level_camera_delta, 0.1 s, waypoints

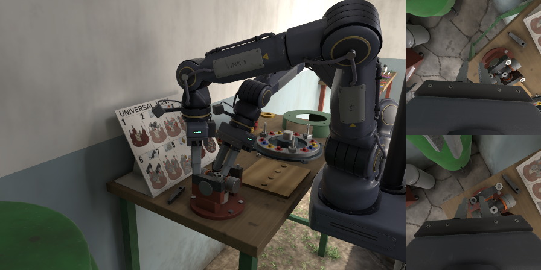R 52 373 775, -40 89 -24, -51 0 86, 26. L -14 328 697, 1 100 0, -9 0 100, 24. Base. Camera 1375, 0 34 94, 100 -1 0

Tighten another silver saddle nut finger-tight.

R500480510500500500500 L500500500500496500500 B500500500
